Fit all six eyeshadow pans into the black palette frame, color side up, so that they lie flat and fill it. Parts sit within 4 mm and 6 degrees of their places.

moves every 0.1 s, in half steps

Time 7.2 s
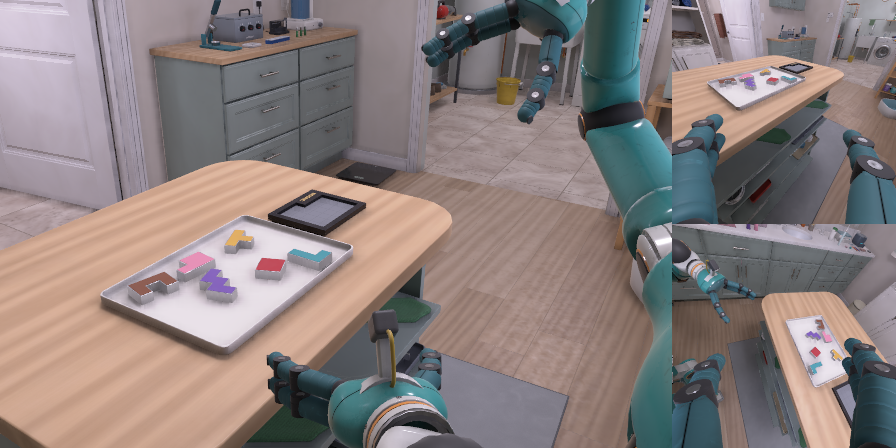C525 R547532425430564468439470573126t500425646i512574647m488574647e611558476 L510587363480533592598501520126t500575645i512426647m488426647e514619254

hold
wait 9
B505499499
B517496497
B532492494
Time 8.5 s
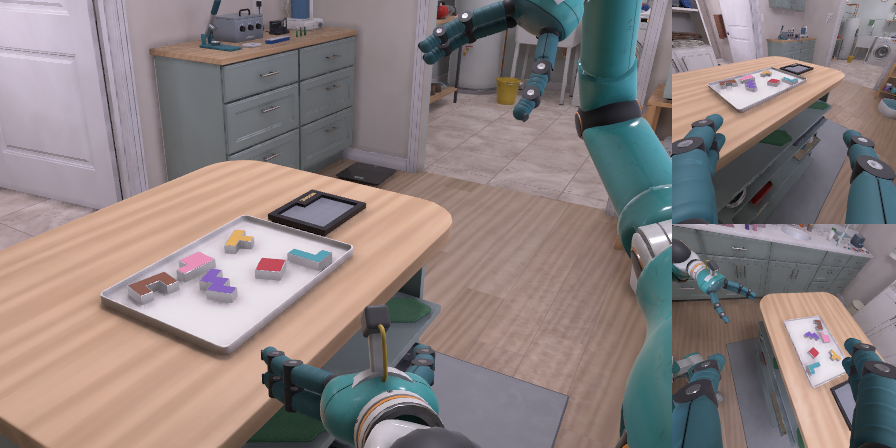C525 R544531427429563468440469574126t500425646i512574647m488574647e608558477 L507587365481533592598502520126t500575645i512426647m488426647e511619256

B545489491
B551488490
B549489490
B541490492
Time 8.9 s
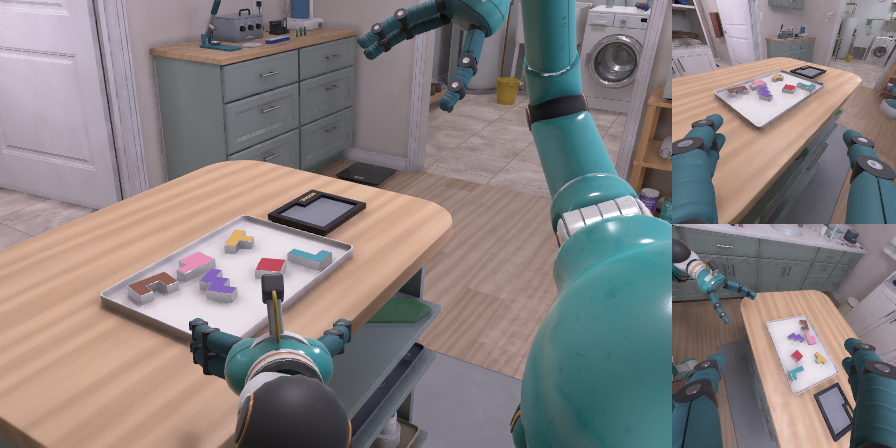C525 R525532438429564470442470575126t500425646i512574647m488574647e593558486 L486587378484534593599501517126t500575645i512426647m488426647e490619267

B528493494
B512497497
hold
hold
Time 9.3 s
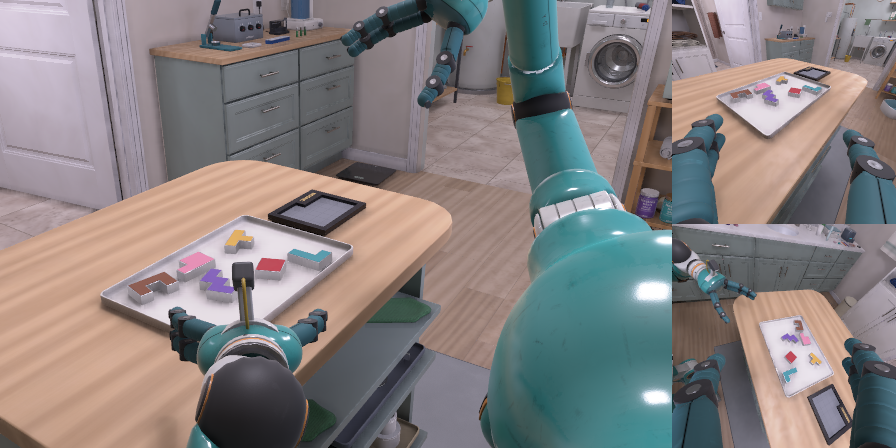C525 R522532441429564471442470576126t500425646i512574647m488574647e588558489 L483587380485533593599501516126t500575645i512426647m488426647e482619272

hold
hold
hold
hold
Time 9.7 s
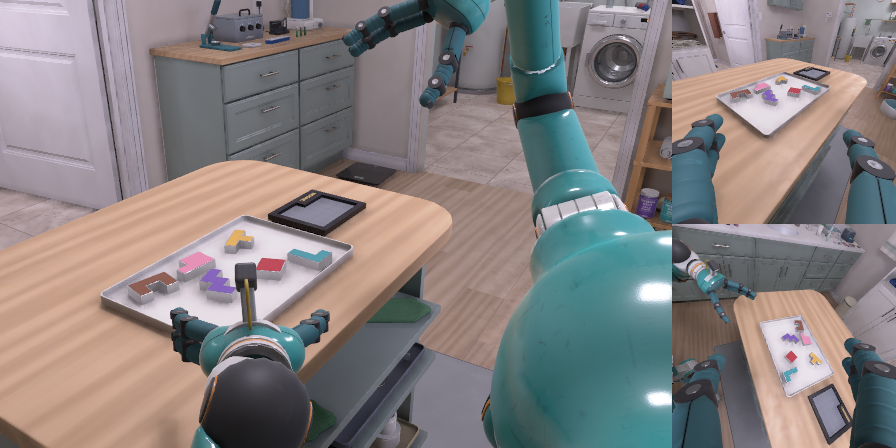C525 R522532441429564471442470576126t500425646i512574647m488574647e588558489 L483587380484533593599501516126t500575645i512426647m488426647e483619271

hold
hold
hold
hold
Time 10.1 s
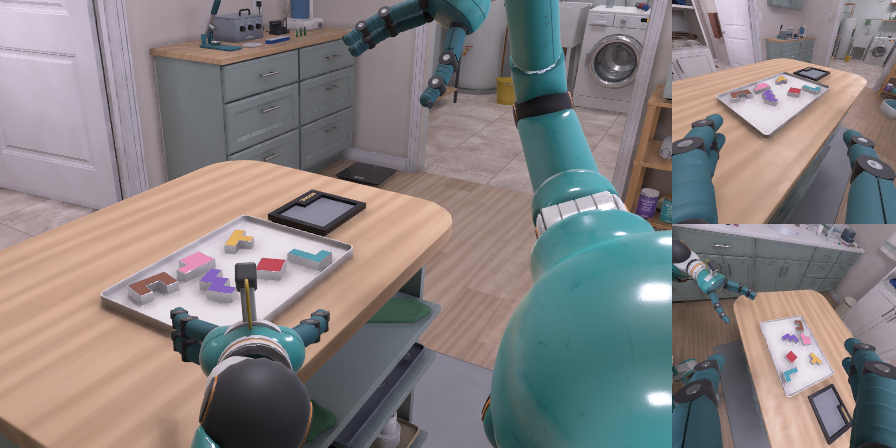C525 R522532441429564471442470576126t500425646i512574647m488574647e588558489 L483587380484533593599501516126t500575645i512426647m488426647e483619272

Re491502501
hold
Re483506503
hold
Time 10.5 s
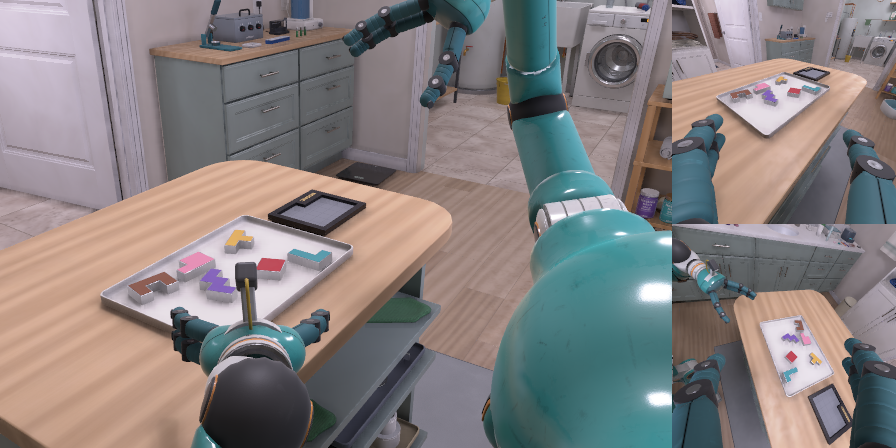C525 R522532441428563471442470576126t500425646i512574647m488574647e586559489 L483587380484533593599501516126t500575645i512426647m488426647e483619272

Re482504502
hold
Re482502502
hold
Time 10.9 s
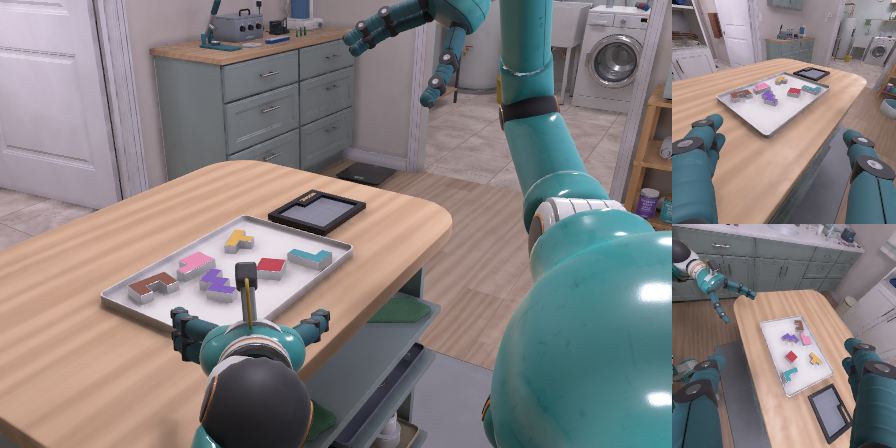C525 R522532441428563471442470576126t500425646i512574647m488574647e583560490 L483587380484533593599501516126t500575645i512426647m488426647e483619272

Re481506503
hold
Re477502500
hold
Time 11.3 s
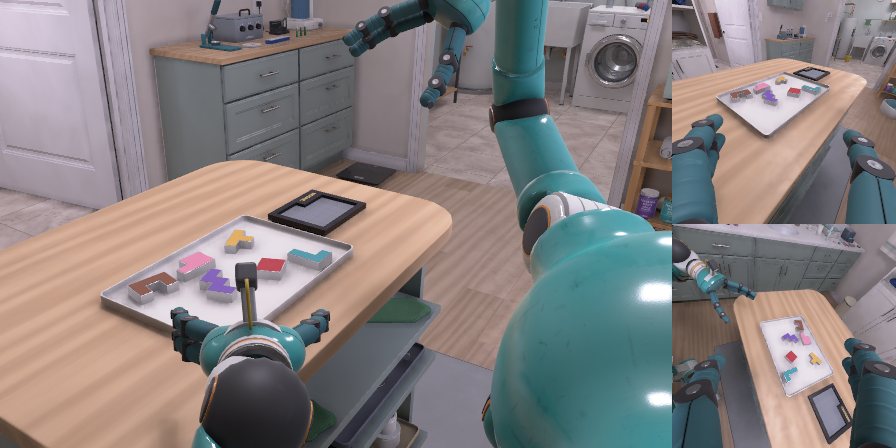C525 R522532441428563471442470576126t500425646i512574647m488574647e579561490 L483587380484533593599501516126t500575645i512426647m488426647e483619272

R499498498e479502501
Re475504502
Re472504501
Re472506501
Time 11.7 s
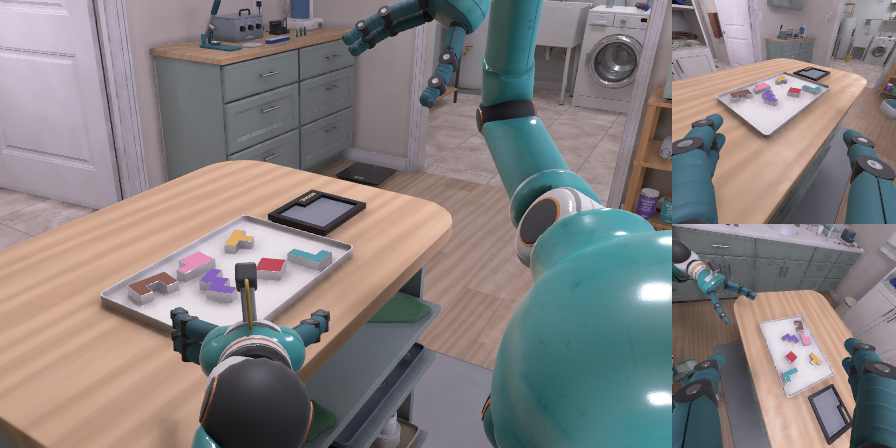C525 R522532441429564471442470576126t500425646i512574647m488574647e574561490 L483587380484533593599501516126t500575645i512426647m488426647e483619272

Re474504500
Re468504499
R494502499503500501500t500507500i500493500m500493500e470500498
R479510497t500512500i500488500m500488500
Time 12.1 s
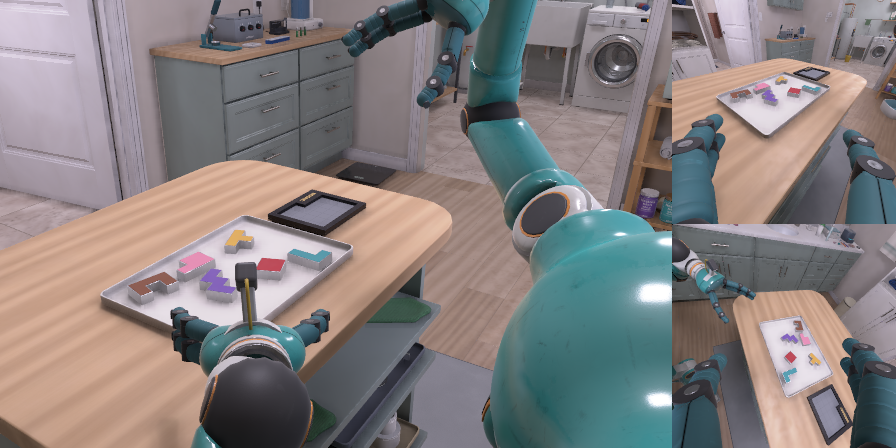C525 R521532441428564471442469576122t500429646i512569647m488569647e568562490 L483587380484533593599501516126t500575645i512426647m488426647e482619272

R455520495507504500500t500511500i500489500m500489500
R422536492512506500500t500509499i500490499m500490499
R402546491514506500500t500507500i500489500m500489500
R398552491516506499500t500506500i500489500m500489500
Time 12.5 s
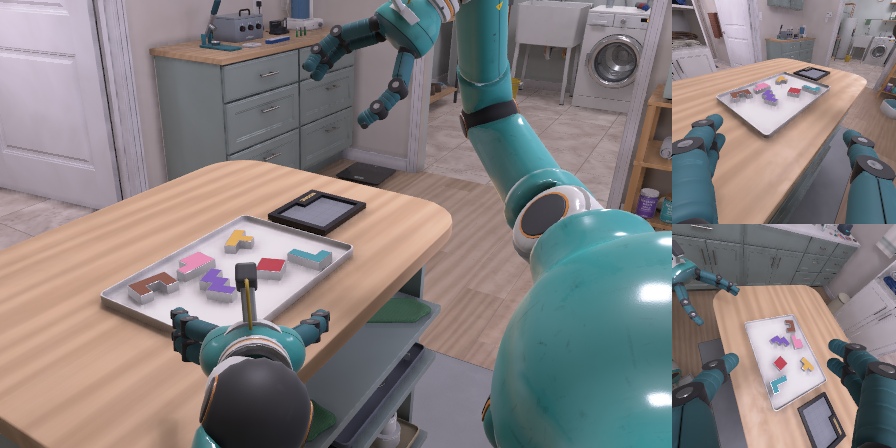C525 R504540439428566480445463575096t500442646i512555647m488555647e567562490 L483587380484533593599501516126t500575645i512426647m488426647e483619272

R409548491513506499500t500506500i500488500m500488500
R435536494509504499500t500506500i500489497m500489497
R453526497506502498500t500507500i500489492m500489492e521464492
R460522497506502498500t500508500i500487485m500487485e498476494
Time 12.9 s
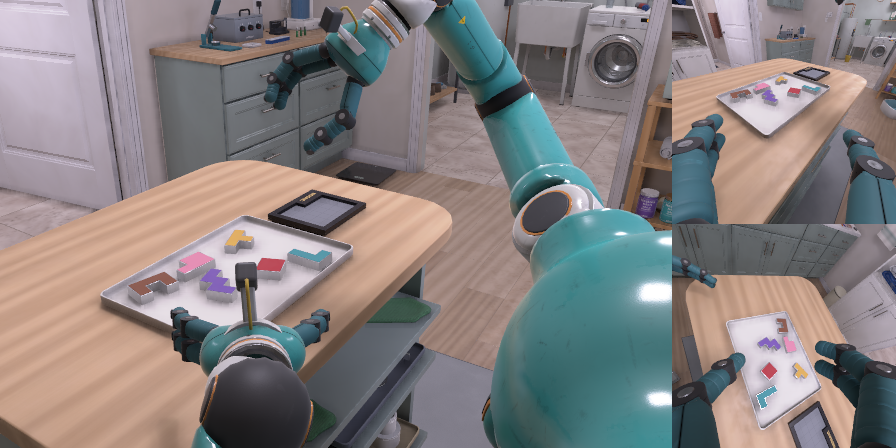C525 R490548439429569487446459574072t500449646i512539641m488539641e572554489 L483587380484533593599501516126t500575645i512426647m488426647e483619272

R459524495506502498500t500509497i500489487m500489487e458502498
R442534494508504495500t500509493i500497493m500497493e419522499
R425548493511504491500t500509489i500497497m500497497e400526492
R421556491511504488500t500513487i500497499m500497499e399524483
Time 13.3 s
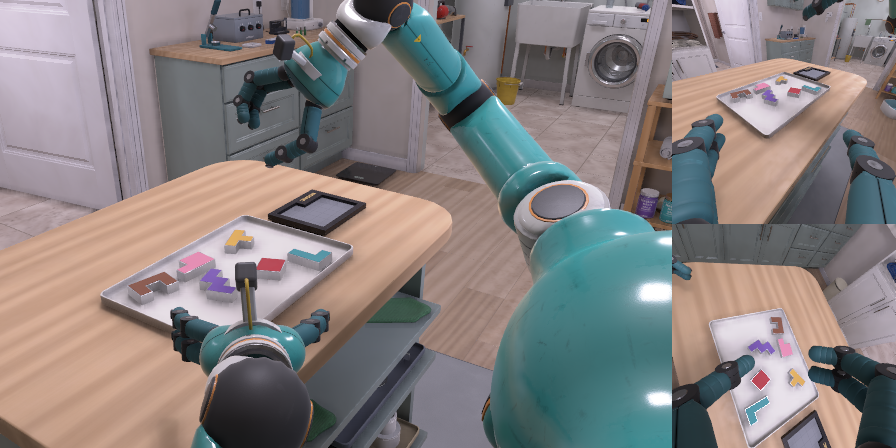C525 R477557438433574493446457572052t500462637i512531631m488531631e557557488 L483587380484533593599501516126t500575645i512426647m488426647e483619272

R423560490512504485500t500510493i500500499m500500499
R426560492511504484500t500505501i500495498m500495498
R432562493510504482500t500496502i500499500m500499500
R437562494509502478500t500499497
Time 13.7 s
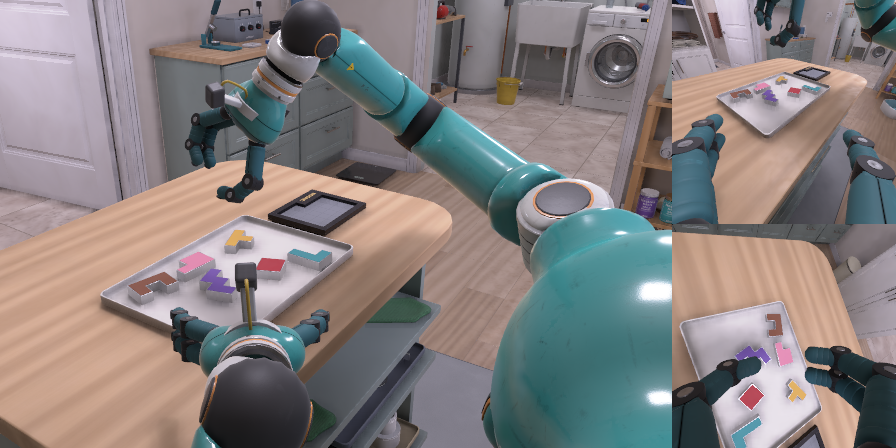C525 R461571436444583501442460571044t500467634i512528630m488528630e538563482 L483587380484534593599501516126t500575645i512426647m488426647e483619272

R440562495507502474500t500501495
R446564496505502471500t500502497
R450566496503502467500t500505498i500494498m500494498e445498461
R456566497500502462500t500502500i500500501m500500501e447490458
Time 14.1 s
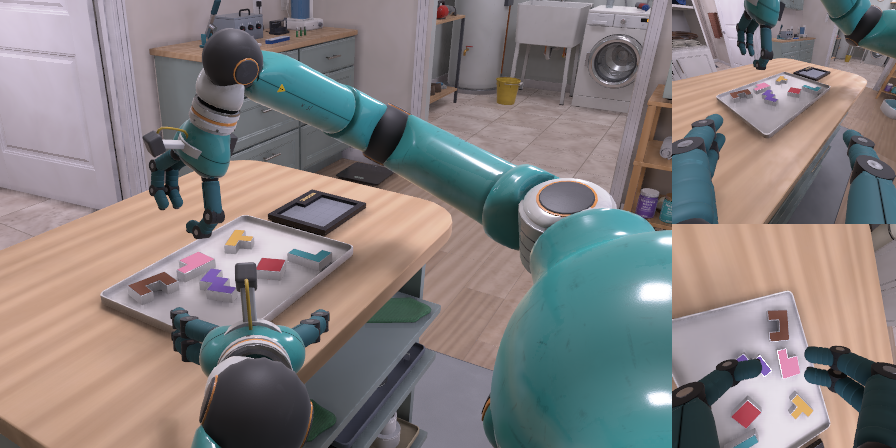C525 R450585435465594504434473570038t500471629i512526630m488526630e525565474 L483587380484534593599501516126t500575645i512426647m488426647e483619272

R460566499499502461500i500501501m500501501e447488453
R466564498496500460500e451488453
R471558499495500463500i500501500m500501500e452490450
R481540500496500472500e464494459
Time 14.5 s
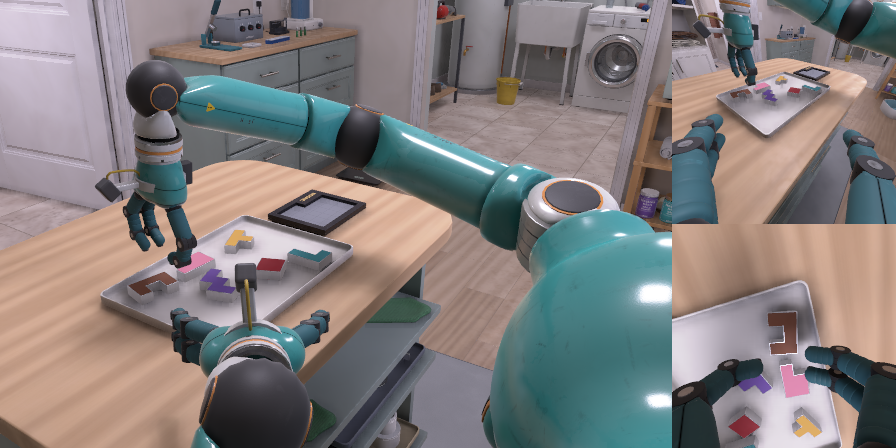C525 R444598435494600501429496571040t500471630i512528631m488528631e514563464 L483587380484533593599501516126t500575645i512426647m488426647e482619272

R488524500498502482500e477494472
R496512500
R498506501501500497500
hold
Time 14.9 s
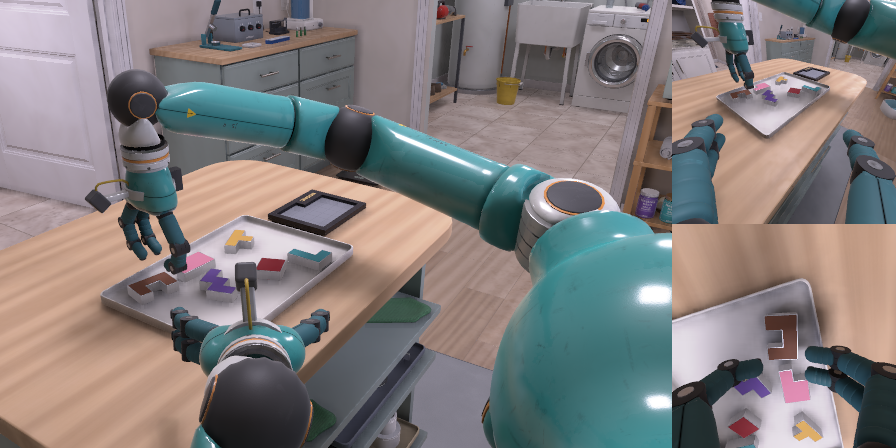C525 R443601435500600500429500571040t500471630i512528631m488528631e510562460 L483587380484533593599501516126t500575645i512426647m488426647e482619272

hold
R502510499
R501522497
R501526497498502501500
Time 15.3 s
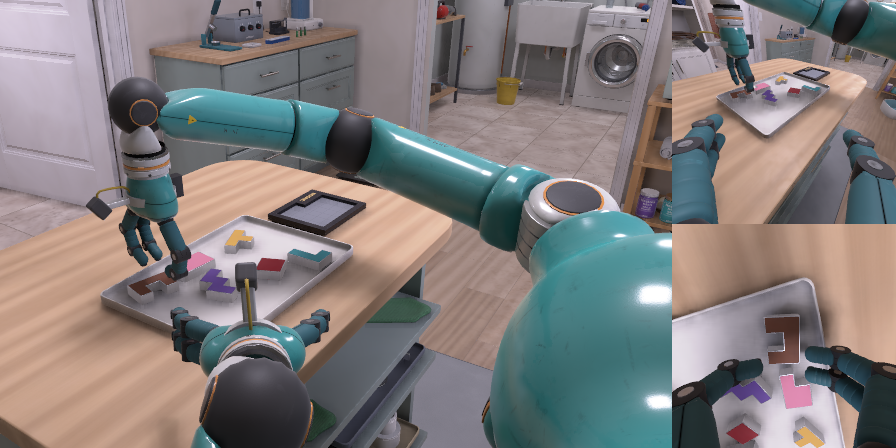C525 R443604435500600500430500571040t500471630i512528631m488528631e511563460 L483587380484533593599501516126t500575645i512426647m488426647e482619272

R499526498
R499522498
R499520498
R500512500
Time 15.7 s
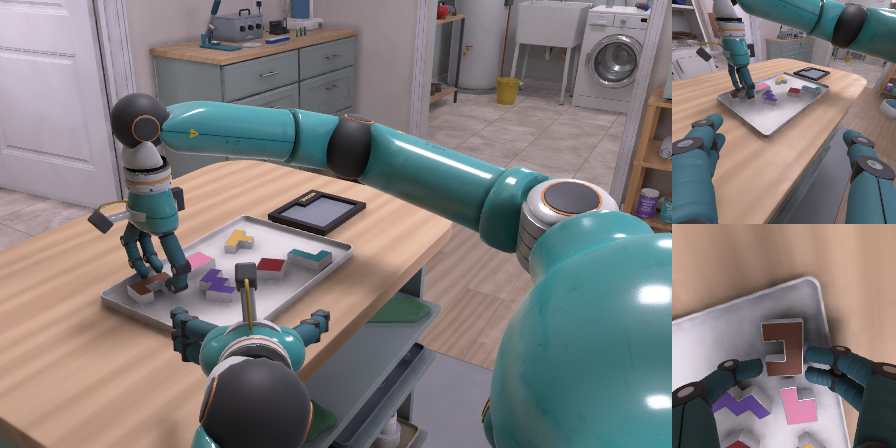C525 R443608434500600500430500571040t500471630i512528631m488528631e511566461 L483587380484533593599501516126t500575645i512426647m488426647e482619272

hold
R500500500
hold
Rt500505500i500496500m500496500
Ri500495500m500495500
Rt500505500i500495500m500495500
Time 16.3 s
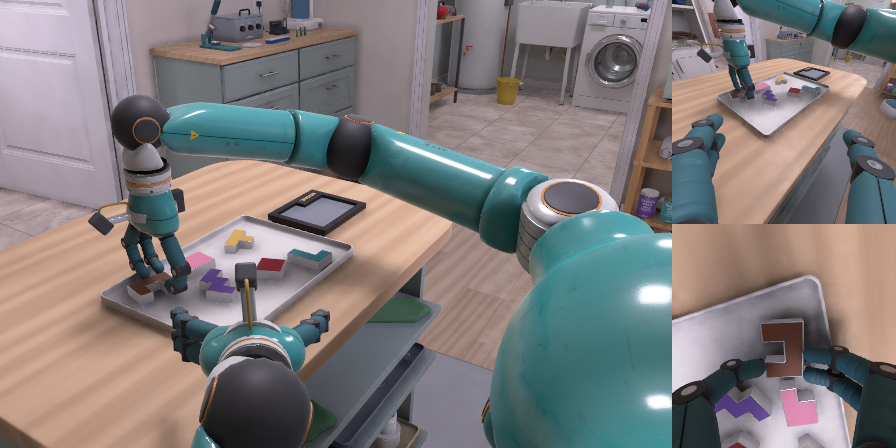C525 R443608434500600500430500572035t500474630i512526631m488526631e511566461 L483587380484533593599501516126t500575645i512426647m488426647e482619272

Rt500499499i500499499m500499499
Rt500501499i500498499m500498499
hold
R500498500t500503499i500497499m500497499
R500478500
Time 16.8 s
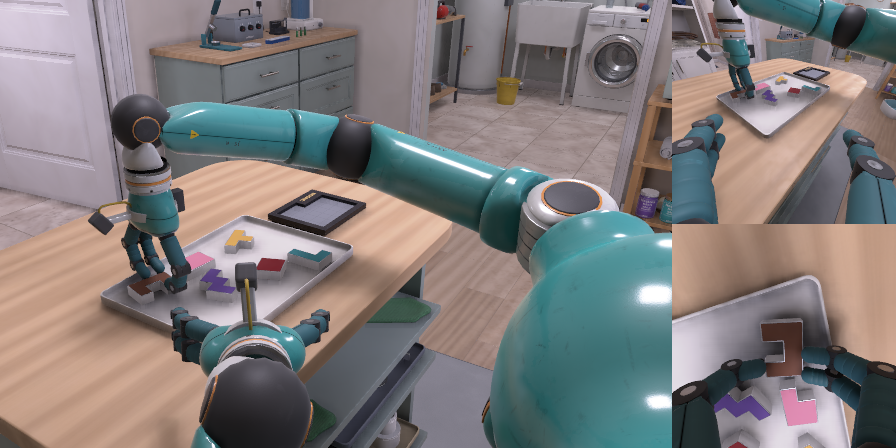C525 R443608434500600500430500572033t500474629i512524630m488524630e511566461 L483587380484533593599501516126t500575645i512426647m488426647e482619272

R501460502500502500500t500503499
R503464505501512502500t500504498
R509480514500526500500i500497499m500497499
R517490527500550500500t500505498i500496499m500496499
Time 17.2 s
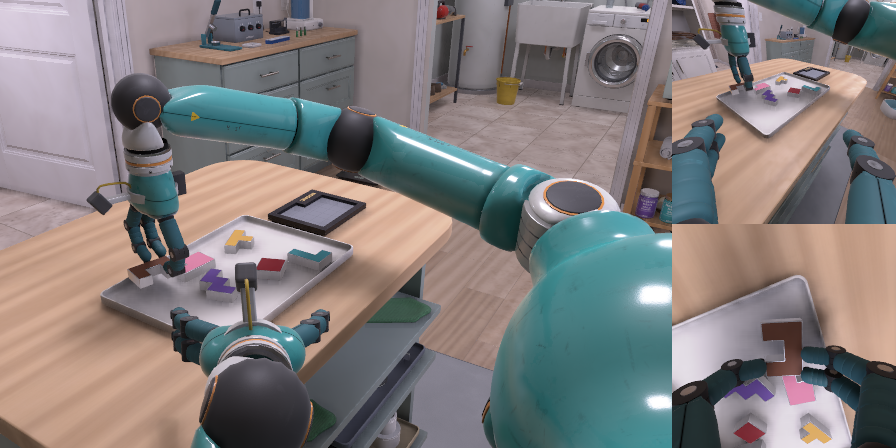C525 R444602436500600500437500578033t500474629i512524630m488524630e511563461 L483587380484533593599501516126t500575645i512426647m488426647e482619272

R523492537500572500500e528480530
R528492544500584500500e534476531
R529492543500588500500
R529498543500590500500
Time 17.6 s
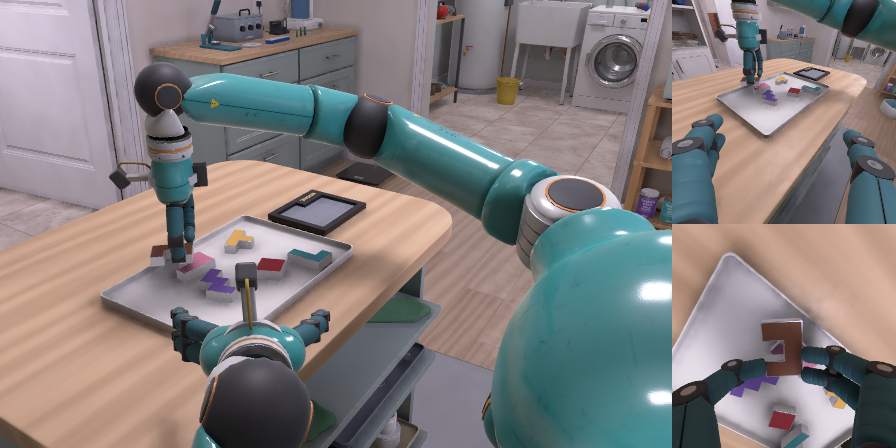C525 R449600444500600500491500600032t500474629i512524631m488524631e518559468 L483587380484533593599501516126t500575645i512426647m488426647e483619271

R529498546500590500500
R529500546500590500500
R529500546500590500500
R529500546500590500500
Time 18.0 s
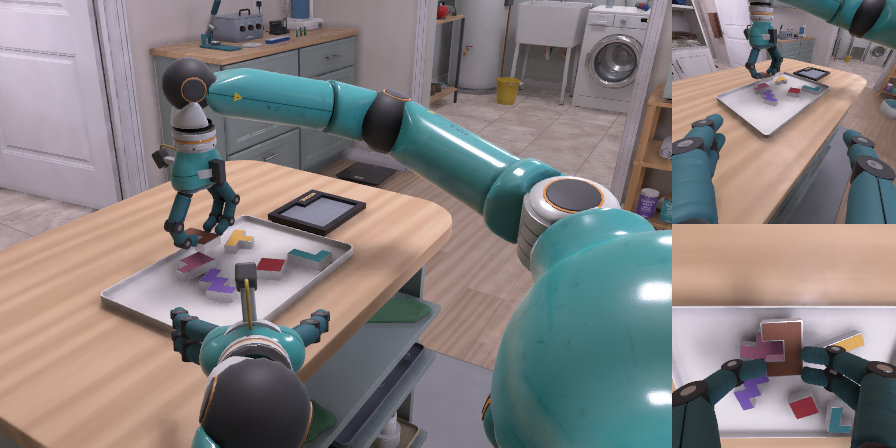C525 R456600454500600500555500584032t500474629i512524631m488524631e525559474 L483587380484533593599501516126t500575645i512426647m488426647e483619271

R528500544500590500500
R528500544502590499500
R528498544502588499500e532488518
R529500546500588500500
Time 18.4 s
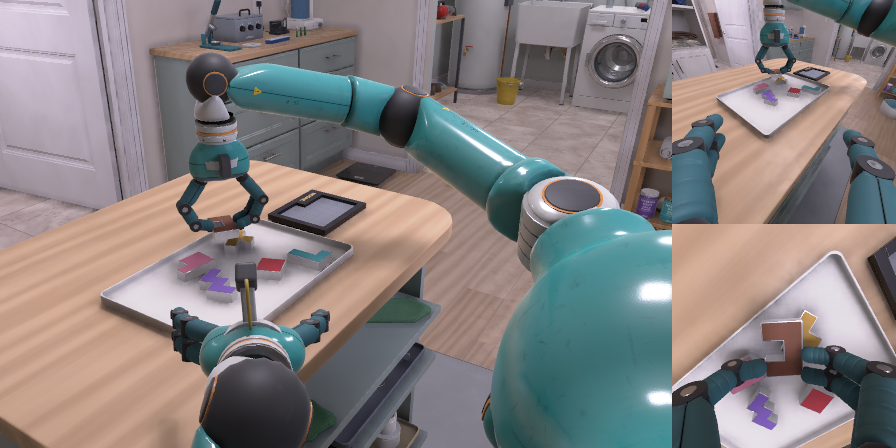C525 R462600464501600500595499531032t500474629i512524631m488524631e533558478 L483587380484533593599501516126t500575645i512426647m488426647e483619272

R529500546500588500500
R530500545500590500500
R528500544500590500500
R528500544500588500500
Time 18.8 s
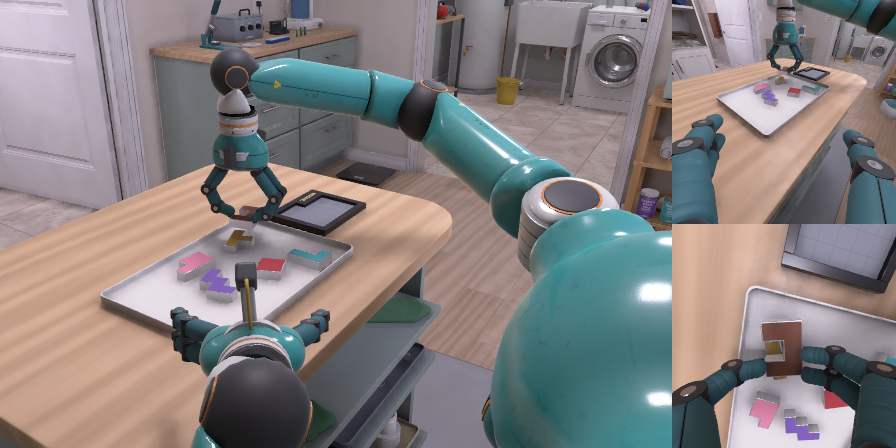C525 R468600473500600499594500466032t500474629i512524631m488524631e540557482 L483587380484533593599501516126t500575645i512426647m488426647e483619272

R529500546502590499500
R529500546502590499500
R529500546502588499500
R529500546501588502500
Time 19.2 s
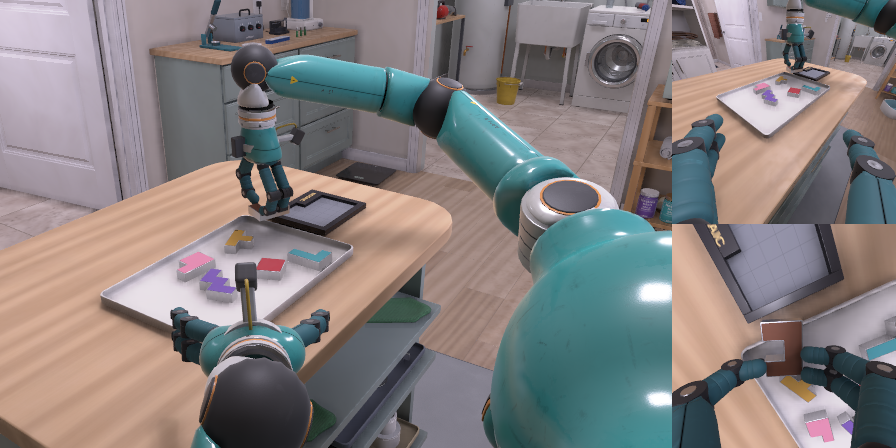C525 R474600483501600500553499415032t500474629i512524631m488524631e547557485 L483587380484533593599501516126t500575645i512426647m488426647e483619272

R528502544501590502500e531490509
R529504543500590500500
R529506543500588500500
R527512542500582500500
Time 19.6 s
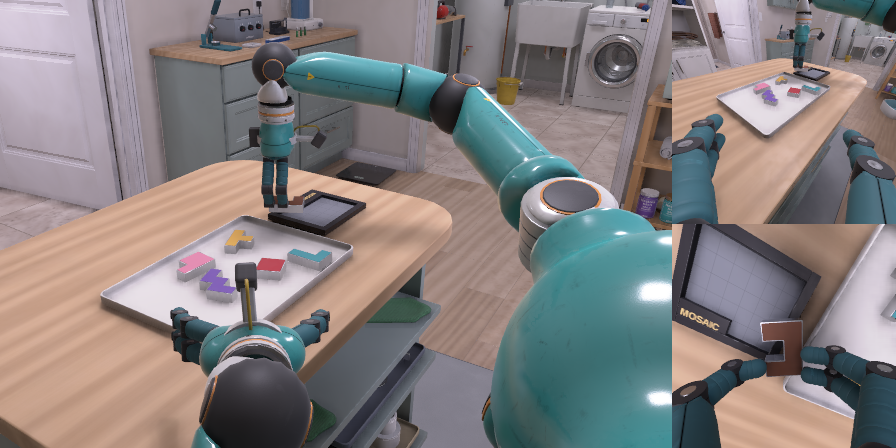C525 R481601493500600499489499401032t500474629i512524631m488524631e554556487 L483587380484533593599501516126t500575645i512426647m488426647e483619271

R523512537502574499500
R517512527502554499500
R510510515500534500500
R504506507500516500500
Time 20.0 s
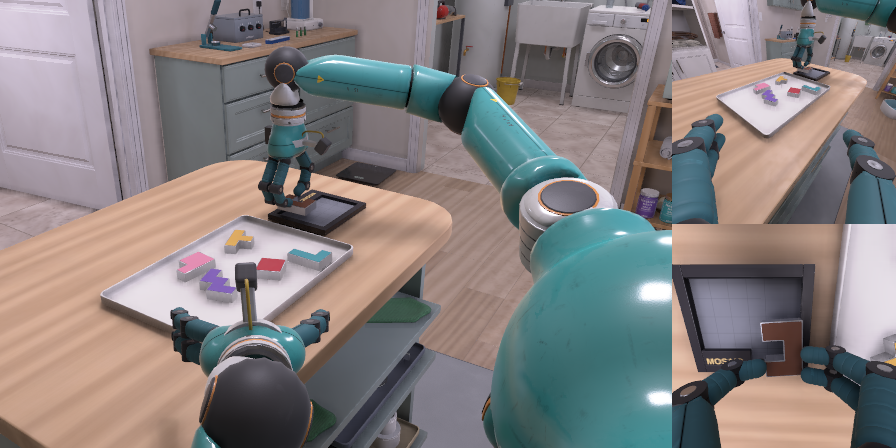C525 R485603499500600500449500414032t500474629i512524631m488524631e557556488 L483587380484533593599501516126t500575645i512426647m488426647e483619272

hold
hold
R500500500
R502504499498500501500
R502510499
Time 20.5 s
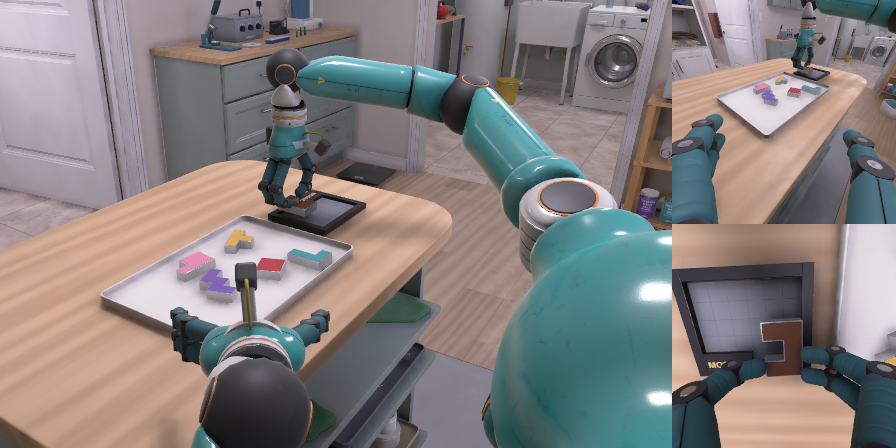C525 R485604499500600499447499415032t500474629i512524631m488524631e558556488 L483587380484533593599501516126t500575645i512426647m488426647e483619272

R502510499498500501500
R500510500
R500508500
R500508500
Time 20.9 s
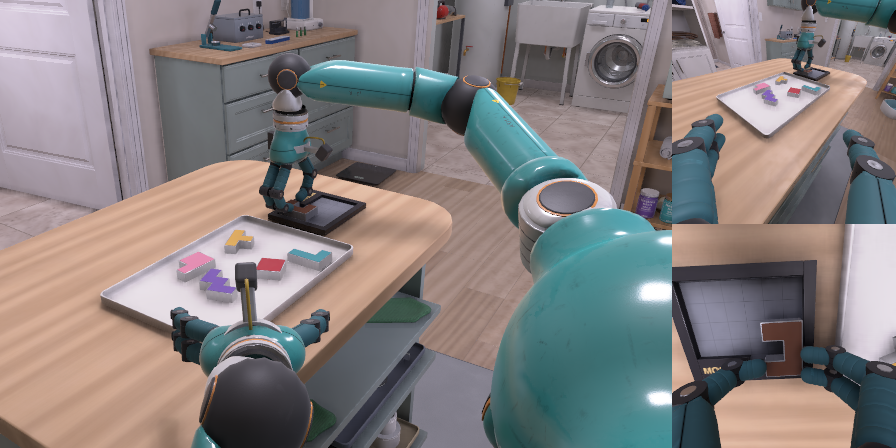C525 R485606499499600499447498415032t500474629i512524631m488524631e558557488 L483587380484533593599501516126t500575645i512426647m488426647e483619272

R499508498
R497506499
hold
R497500499
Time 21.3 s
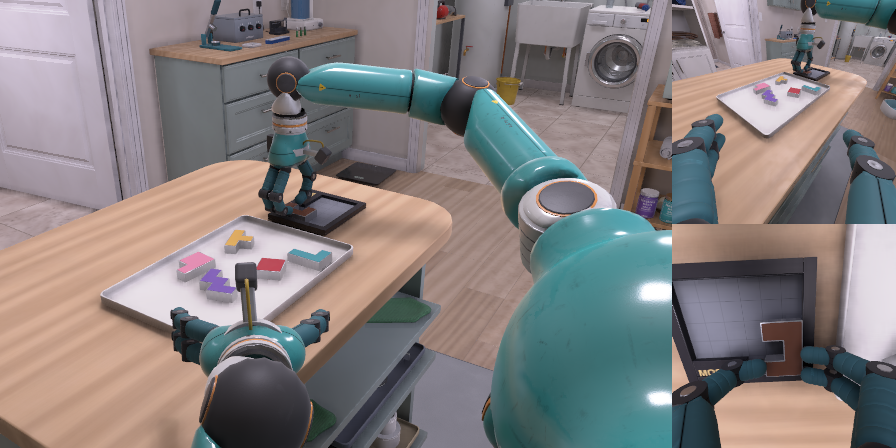C525 R485607499499600499447498415032t500474629i512524631m488524631e558557488 L483587380484533593599501516126t500575645i512426647m488426647e483619272

hold
hold
Rt500504499i500497499m500497499
Rt500501500i500499500m500499500
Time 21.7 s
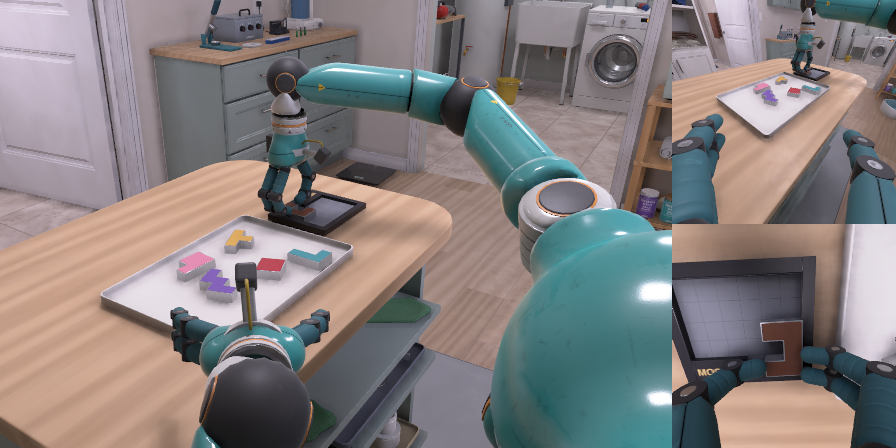C525 R484607499499600499447498415032t500474630i512524631m488524631e558557488 L483587380484533593599501516126t500575645i512426647m488426647e483619272

Rt500499500i500501500m500501500
Rt500498500i500502500m500502500
Rt500496500i500504500m500504500
Ri500504500m500504500
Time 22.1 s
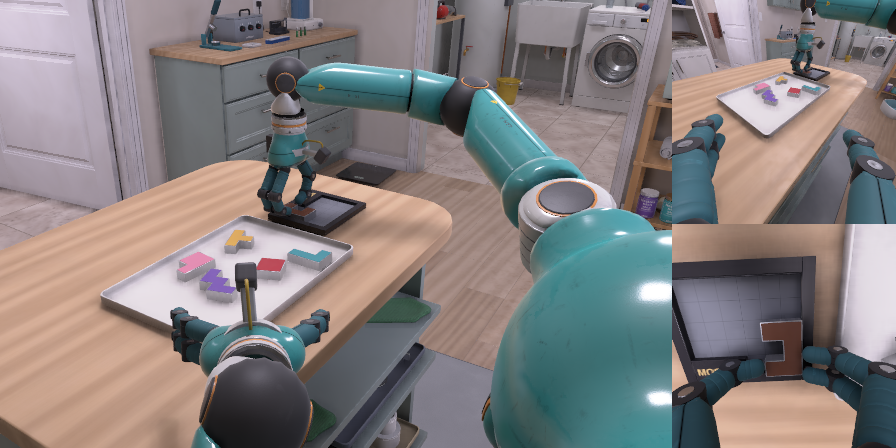C525 R484607499499600499447498415038t500472630i512526631m488526631e558557488 L483587380484533593599501516126t500575645i512426647m488426647e483619272

hold
hold
hold
R500490500
R500476500
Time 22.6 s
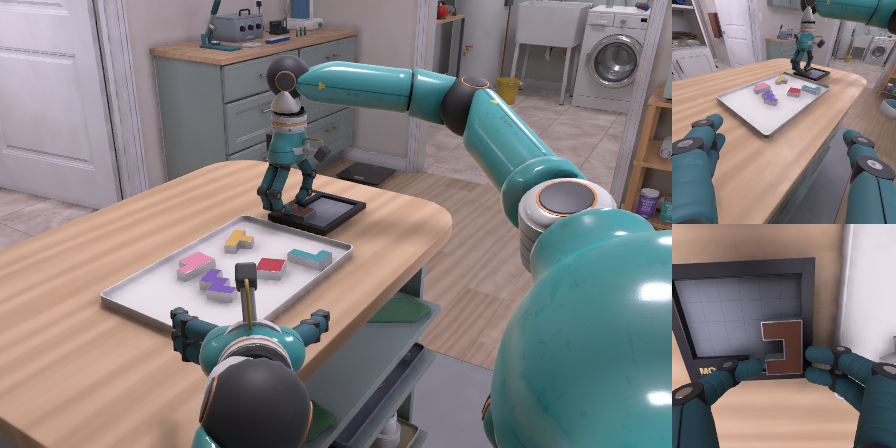C525 R484606499499600499447498415041t500470630i512528631m488528631e558557488 L483587380484533593599501516126t500575645i512426647m488426647e483619272

R499468487500498500500
R497468469500494500500
R495472439500486500500
R495480413500480500500
